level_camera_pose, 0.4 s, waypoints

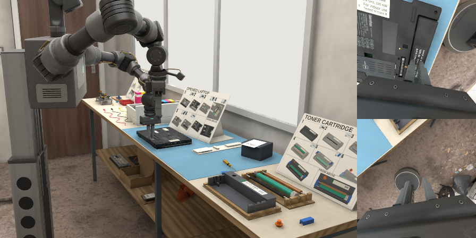R -75 315 1396, 0 100 0, 11 0 -99, 30. L -156 612 2077, 1 100 0, -89 0 -45, 9. Base. Camera 1457, 0 24 97, 100 0 0
R481579599500600500511500401030 L461653769501600500411500455009 B500500500

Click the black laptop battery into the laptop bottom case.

R482579600500600500511500401030 L461652769500600500411500455049
